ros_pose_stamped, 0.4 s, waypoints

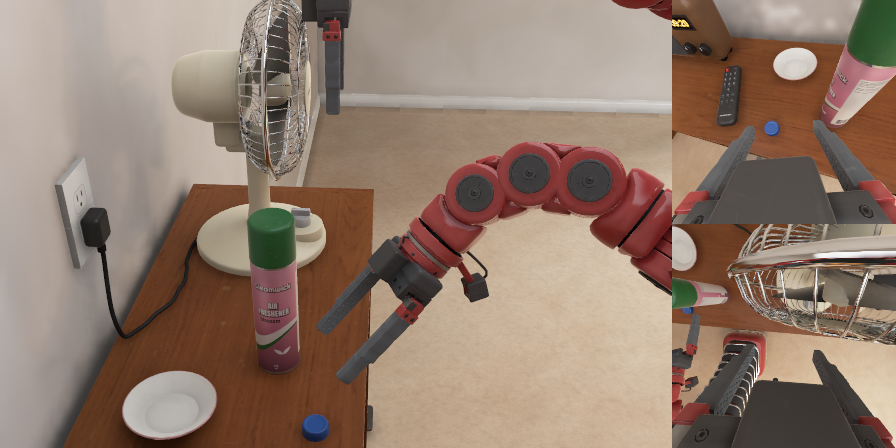R 598 -391 1237, 0 0 -100, 0 -100 0, 80. L 577 -100 1043, 64 25 -73, 32 -94 -5, 80. Camera 537 527 1590, 6 -85 -52, -100 -7 0
right_pose: {position: {x: 0.5983, y: -0.3912, z: 1.2368}, orientation: {x: -1.000, y: 0.000, z: 0.001, w: 0.001}}
right_gripper: {position: 0.0800}
left_pose: {position: {x: 0.5766, y: -0.1003, z: 1.0429}, orientation: {x: -0.918, y: -0.144, z: -0.361, w: 0.082}}
left_gripper: {position: 0.0800}

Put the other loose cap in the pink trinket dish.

right_pose: {position: {x: 0.5991, y: -0.3911, z: 1.2365}, orientation: {x: -1.000, y: 0.000, z: 0.001, w: 0.001}}
left_pose: {position: {x: 0.5901, y: -0.0603, z: 1.0093}, orientation: {x: -0.916, y: -0.120, z: -0.379, w: 0.051}}
